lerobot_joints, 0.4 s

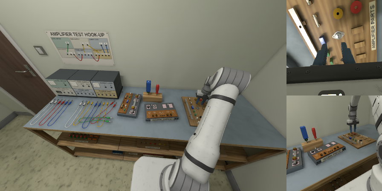R joints 27 46 81 0 54 -15, 619 -290 92, -1 0 -100, -21 -98 0, 32. Torso joints 531. Base. Camera 6 157 717, 73 6 -68, 9 -100 0
{"j1.pos": 27.4, "j2.pos": 45.6, "j3.pos": 80.8, "j4.pos": -0.2, "j5.pos": 54.5, "j6.pos": -15.0, "grip.pos": 29, "t1.pos": 530.5, "forward.pos": 0.0, "left.pos": 0.0, "turn_left.pos": 0.0}

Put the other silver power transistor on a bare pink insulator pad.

{"j1.pos": 28.6, "j2.pos": 48.8, "j3.pos": 79.7, "j4.pos": 0.3, "j5.pos": 51.9, "j6.pos": -19.5, "grip.pos": 29, "t1.pos": 530.6, "forward.pos": 0.0, "left.pos": 0.0, "turn_left.pos": 0.0}
